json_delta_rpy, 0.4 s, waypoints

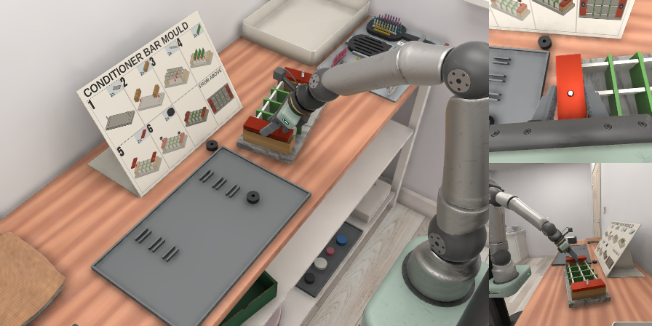R 558 -47 89, 59 12 -80, 20 -98 0, 39. Camera -25 836 1062, 41 -55 -72, -80 -60 0

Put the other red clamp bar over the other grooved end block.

{"arm": {"position": {"x": 0.2, "y": 0.1, "z": -9.3}, "grip": 0.26}}
